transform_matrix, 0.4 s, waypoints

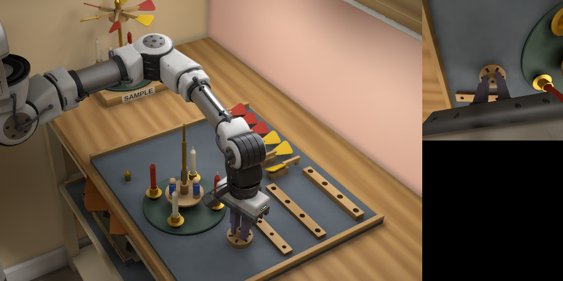R 615 -332 40, 0 0 -100, -27 96 0, 17. Base. Camera 69 -1061 973, 43 67 -60, 85 -52 2
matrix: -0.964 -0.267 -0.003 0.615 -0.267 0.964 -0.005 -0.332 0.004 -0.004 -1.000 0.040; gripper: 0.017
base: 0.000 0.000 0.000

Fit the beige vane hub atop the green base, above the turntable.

matrix: -0.964 -0.267 -0.004 0.614 -0.267 0.964 -0.005 -0.330 0.005 -0.004 -1.000 0.057; gripper: 0.000
